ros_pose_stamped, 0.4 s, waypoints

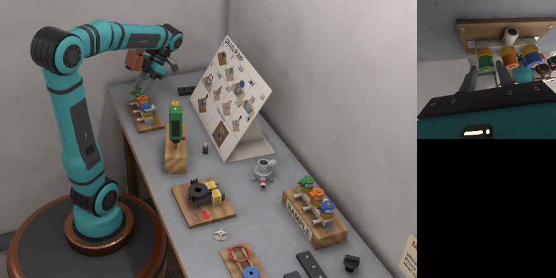R 392 102 89, -60 13 -79, -22 -98 0, 42. Camera -685 -1194 1112, 60 53 -60, 67 -74 2
pose: {position: {x: 0.3919, y: 0.1023, z: 0.0892}, orientation: {x: -0.941, y: 0.105, z: 0.320, w: 0.034}}
gripper: {position: 0.0421}

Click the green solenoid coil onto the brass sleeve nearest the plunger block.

pose: {position: {x: 0.3952, y: 0.1017, z: 0.1294}, orientation: {x: -0.967, y: 0.140, z: 0.212, w: 0.031}}
